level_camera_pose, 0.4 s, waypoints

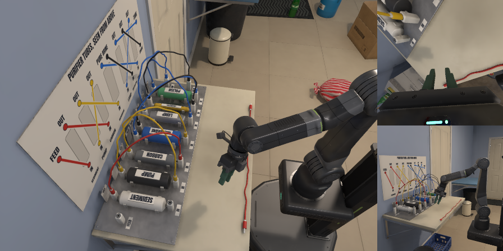R 130 888 428, -26 89 -37, 69 44 58, 25. Base. Camera 999, 0 79 61, 100 0 0
R533722357474589463569544558025 B500500500

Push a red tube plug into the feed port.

R541724343484585450591533526025
